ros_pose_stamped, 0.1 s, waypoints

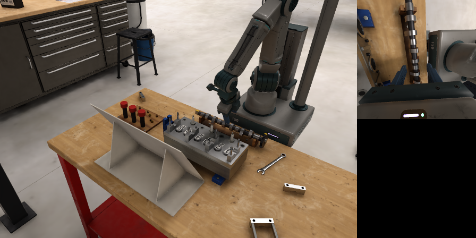R 306 -29 119, -40 -2 -92, -92 -3 40, 54. Base. Camera 1190 402 783, -63 -52 -58, -64 77 0
pose: {position: {x: 0.3056, y: -0.0291, z: 0.1192}, orientation: {x: 0.703, y: -0.681, z: -0.139, w: 0.147}}
gripper: {position: 0.0536}
base: {forward: 0.0000, left: 0.0000, turn_left: 0.000}

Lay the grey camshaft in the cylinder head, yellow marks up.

pose: {position: {x: 0.3015, y: -0.0266, z: 0.0916}, orientation: {x: 0.704, y: -0.681, z: -0.141, w: 0.147}}
base: {forward: 0.0000, left: 0.0000, turn_left: -0.001}
